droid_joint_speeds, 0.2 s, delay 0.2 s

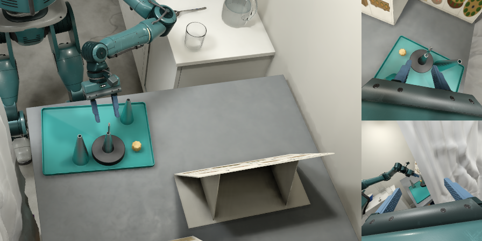R joints -14 42 47 123 -57 73 -35, 358 -325 290, 57 82 -7, 80 -57 -17, 110. L joints 71 36 -70 108 -135 89 67, 548 138 148, 58 3 -82, 5 -100 0, 52. Torso joints 380. Base. Camera 1453 -143 1530, -49 30 -82, 35 93 13

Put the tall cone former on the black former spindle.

[0.01, 0.01, 0.01, 0.00, 0.01, 0.00, 0.02, 0.00, -0.04, 0.71, 0.00, 0.46, 0.23, -0.30, -0.09, 0.53, -0.006, 0.000, 0.000, 0.00]
